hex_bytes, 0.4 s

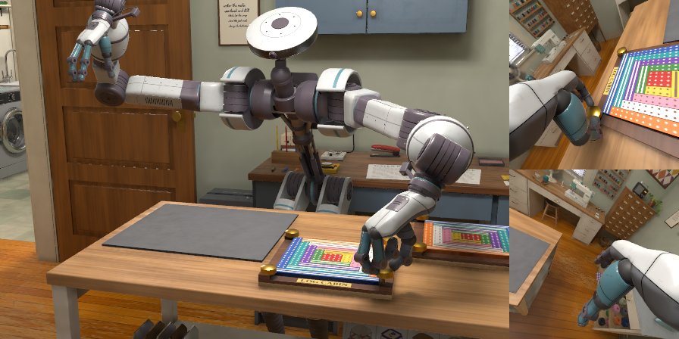R -489 125 1848, 0 100 0, -46 0 -89, 119, tips 21 -14 152, 30 130 154, 6 130 155. L 253 472 1107, 0 100 -1, 87 0 48, 14, tips 25 -33 134, 26 -80 136, 9 -56 79. Base. Camera 1383, 0 23 97, 100 1 0

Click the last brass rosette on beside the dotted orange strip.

8008008008008008000008008008008008008008008008007EC7CF85D800800800FFF800800800800800800800800800800800800
